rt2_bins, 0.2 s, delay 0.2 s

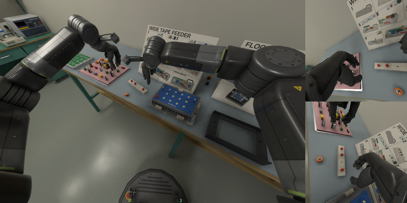R 599 71 93, -2 -1 -100, 95 31 -2, 31, tips 15 23 124, 23 70 125, 6 70 126, -10 40 66, -21 39 59. L 661 254 142, 1 0 -100, -99 12 -1, 31, tips 15 -24 124, 23 -70 126, 6 -70 125, -10 -40 66, -21 -39 59. Base. Head 4 42. Camera 151 8 451, 63 5 -77, 7 -100 -1

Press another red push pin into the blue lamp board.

0 128 130 116 129 127 132 173 128 128 128 128 128 128 128 128 128 128 128 128 128 128 128 128 128 128 128 128 128 173 128 128 128 128 128 128 128 128 128 128 128 128 128 128 128 128 128 128 128 128
